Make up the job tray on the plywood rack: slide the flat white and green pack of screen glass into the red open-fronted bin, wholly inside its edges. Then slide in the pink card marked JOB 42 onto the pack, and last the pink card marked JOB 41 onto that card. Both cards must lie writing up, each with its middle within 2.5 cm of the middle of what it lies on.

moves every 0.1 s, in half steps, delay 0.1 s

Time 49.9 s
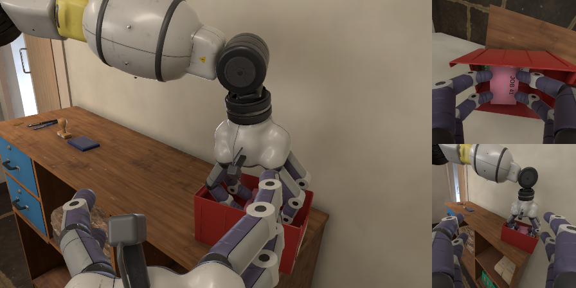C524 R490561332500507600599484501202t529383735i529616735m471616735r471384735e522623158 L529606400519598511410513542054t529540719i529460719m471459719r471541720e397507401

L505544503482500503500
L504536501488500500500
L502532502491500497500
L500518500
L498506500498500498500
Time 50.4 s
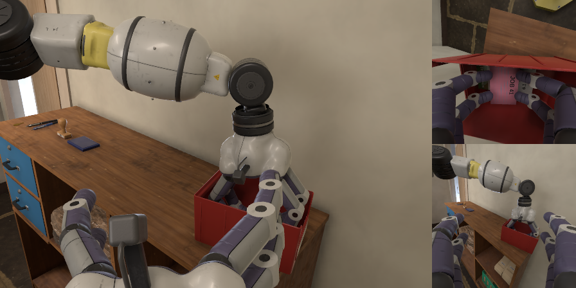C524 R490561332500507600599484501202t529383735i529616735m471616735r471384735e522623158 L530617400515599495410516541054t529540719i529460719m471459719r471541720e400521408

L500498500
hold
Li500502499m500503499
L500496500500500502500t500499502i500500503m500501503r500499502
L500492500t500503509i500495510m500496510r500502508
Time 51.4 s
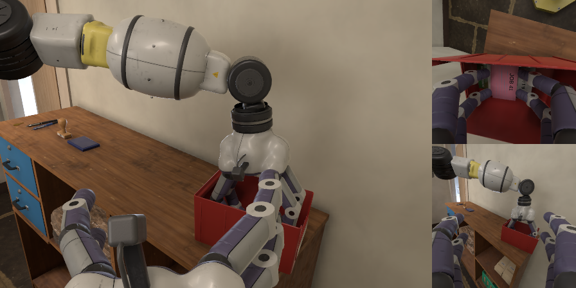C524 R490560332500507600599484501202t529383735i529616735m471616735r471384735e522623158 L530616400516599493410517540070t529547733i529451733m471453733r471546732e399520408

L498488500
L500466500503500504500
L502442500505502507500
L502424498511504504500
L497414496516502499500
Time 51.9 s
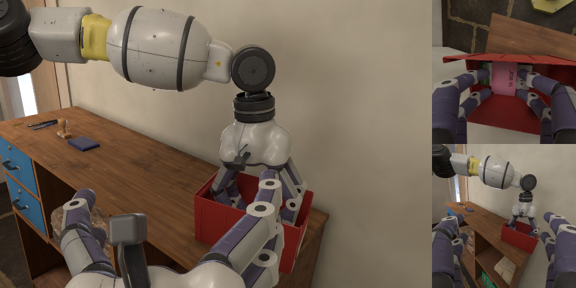C524 R490561332500507600599484501202t529383735i529616735m471616735r471384735e522624158 L529609400513599494410514541071t529548733i529451733m471452734r471548734e400518405

L490408500521500492500
L486406499522502488500e456410481
L486418500520502488500
L490436502517500491500
L496466501509500494500
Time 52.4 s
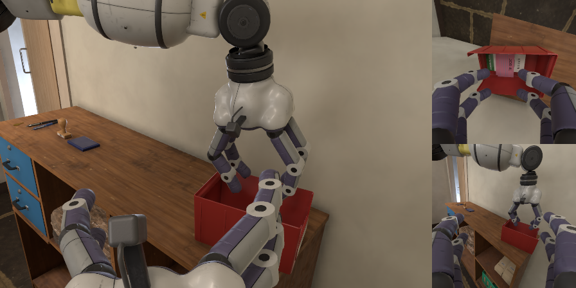C524 R490560332500507600599484502202t529383735i529616735m471616735r471384735e522623158 L527585401521597512412513545071t529548733i529451733m471452734r471548734e392498399

hold
hold
hold
L473492484499500496500t500506502i500495501m500494501r500506501
L445484467498502490500t500513502i500488501m500488501r500512501
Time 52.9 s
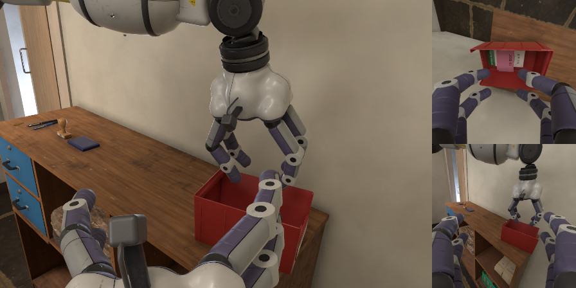C524 R490561332500507600599484501202t529383735i529616735m471616735r471384735e522623158 L527580401523596516412514546071t529548733i529451733m471452734r471548734e390494398

L432478459498504486500t500511501
L436480459496504487500m500493500e414440519
L440486460494504489500i500498500e418424484
L435484457494504489500e417412456
L431478457496502489500e417414444
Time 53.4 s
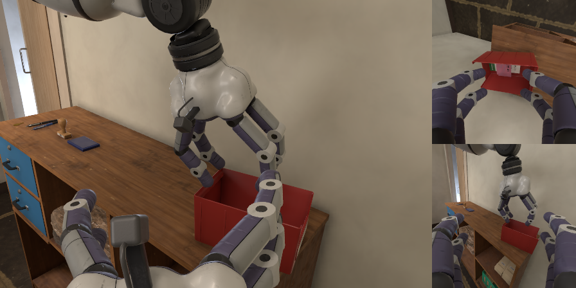C524 R491561333499507600599484502202t529383735i529616735m471616735r471384735e522623158 L512577391535592515416525547095t529560735i529440734m471440735r471559735e368477401

L432480461496502489500e419424443
L436484463496504491500e423436447
L455488474497502494500e449460464
L478492488e479486487
Le501502504
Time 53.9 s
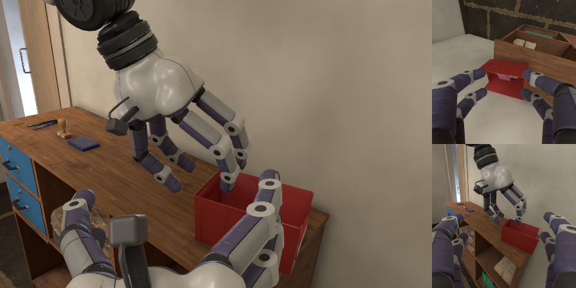C524 R490560332499507600599484502202t529383735i529616735m471616735r471384735e522623158 L496571380547587512421536549095t529560735i529440734m471440735r471560735e347457385

hold
hold
hold
hold
hold
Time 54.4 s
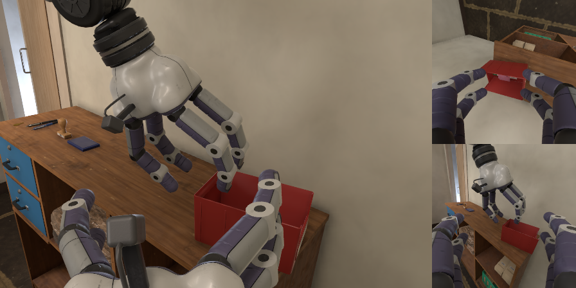C524 R490560332500507600599484501202t529383735i529616735m471616735r471384735e522623158 L495571380546588512420536548095t529560735i529440734m471440735r471560735e347457386

hold
hold
hold
hold
hold
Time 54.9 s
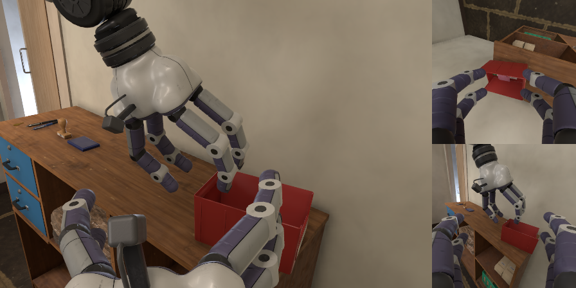C524 R490561332500507600599484501202t529383735i529616735m471616735r471384735e522623158 L495571380546588512420535548095t529560735i529440734m471440735r471560735e347457386

hold
hold
hold
hold
hold
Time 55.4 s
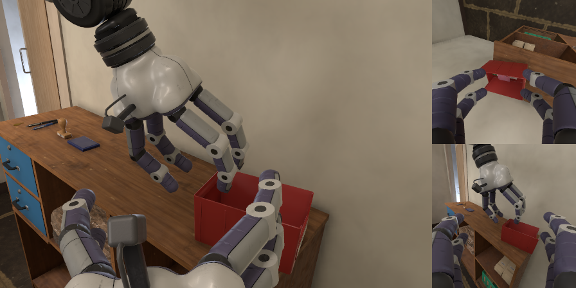C524 R490561332500507600599484501202t529383735i529616735m471616735r471384735e522623158 L495571380546588512420535548095t529560735i529440734m471440735r471560735e347457386

done
